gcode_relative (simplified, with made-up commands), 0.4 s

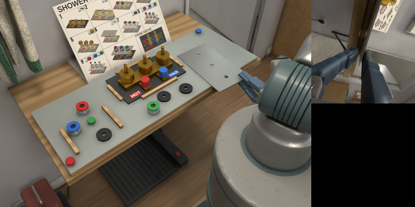R 348 -259 24, 100 -10 0, 0 -1 100, 15. Camera -152 469 773, 57 -38 -73, -58 -81 -4

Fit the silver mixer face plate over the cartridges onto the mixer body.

G91 G1 X11.9 Y-0.7 Z-3.2
